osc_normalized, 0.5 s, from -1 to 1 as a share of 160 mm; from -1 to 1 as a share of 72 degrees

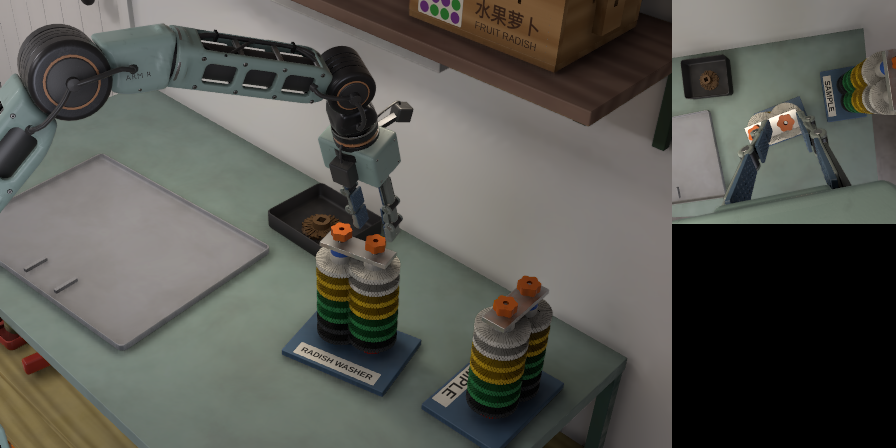R 689 -165 273, 28 3 -96, 14 -99 1, 45. Base. Camera -165 -939 1116, 57 57 -59, 71 -70 0

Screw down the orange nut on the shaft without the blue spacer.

[0.010, -0.006, -0.060, 0.003, -0.005, 0.193, 0.34, 0.000, 0.000, 0.000]
